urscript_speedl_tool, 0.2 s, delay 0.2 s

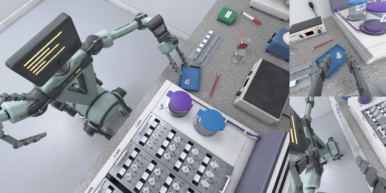R -352 474 122, 34 86 39, 37 25 -89, 116. L 177 652 408, 57 58 -58, -71 0 -70, 44. Camera 676, -2 93 37, 100 2 0

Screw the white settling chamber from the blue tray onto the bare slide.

speedl(in_tool([0.000, 0.000, 0.000, 0.00, 0.00, 0.00]), a=5) # right
rq_move(0) # right
speedl(in_tool([-0.007, 0.003, 0.012, 0.00, 0.00, 0.00]), a=5) # left
rq_move(159) # left
